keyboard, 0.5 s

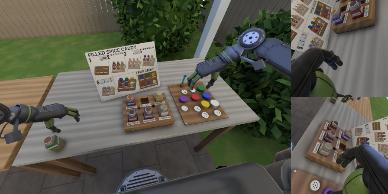R 251 362 368, 0 100 -1, -100 0 -1, 61, tips 15 9 125, 23 84 126, 6 85 125, -10 41 66, -22 39 60. L -347 457 225, -1 100 -1, -69 -2 -72, 65, tips 15 -7 125, 24 -87 126, 6 -87 126, -10 -40 66, -21 -39 59. Base. Head -11 50. Camera 572, 0 77 64, 100 0 0

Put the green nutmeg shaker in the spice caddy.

L> a72 f9 s49 e15 l1
